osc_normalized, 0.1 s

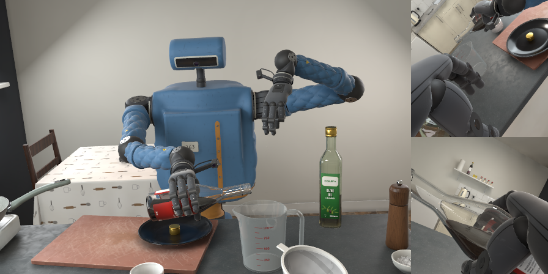R 810 17 1054, 65 20 -74, 76 -11 64, 41, tips 17 11 122, 26 74 124, 6 64 124, -14 68 120. L 439 242 1169, 0 0 -100, -94 34 0, 62, tips 16 -7 124, 27 -86 125, 6 -86 125, -13 -40 67. Camera 1842 123 1484, -97 -6 -23, -5 100 -6

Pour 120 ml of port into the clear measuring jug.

[-0.001, 0.011, -0.015, -0.017, 0.000, -0.001, 0.45, 0.000, 0.000, 0.000, 0.000, 0.000, 0.000, 0.000, 0.000, 0.000, 0.000, 0.000, 0.000, -0.001, 0.002, 0.000, 0.000, 0.000, 0.000, -0.30, 0.000, 0.000, 0.000, 0.000, 0.000, 0.000, 0.000, 0.000, 0.000, 0.000, 0.000, 0.000]
